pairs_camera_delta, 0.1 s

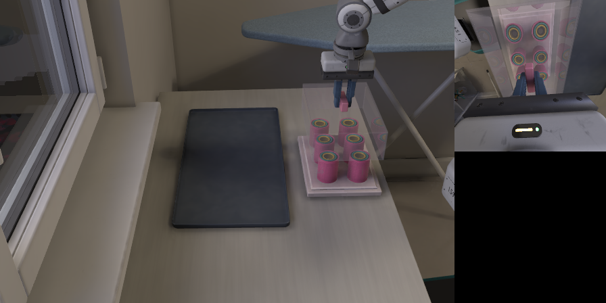R 268 -117 1260, 3 76 64, -100 2 3, 15. Camera 821, -4 -82 -57

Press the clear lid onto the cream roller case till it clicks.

position x=+0 y=+9 z=+4 rotation rx=+0.0 ry=-0.1 rz=-0.1 grip=-6
